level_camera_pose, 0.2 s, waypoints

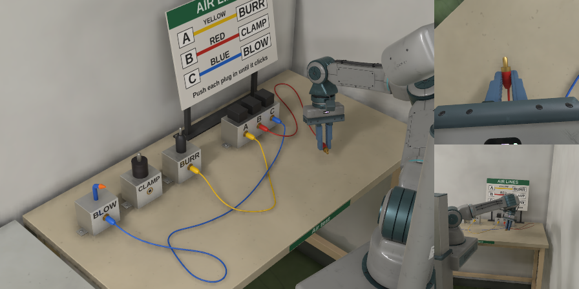R 309 1246 1709, 6 95 -29, -98 1 -19, 14. Base. Camera 2147, 0 59 81, 100 0 0
R577812677506595471402501481014 B500500500

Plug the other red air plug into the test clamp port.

R565808670499595470400500505000
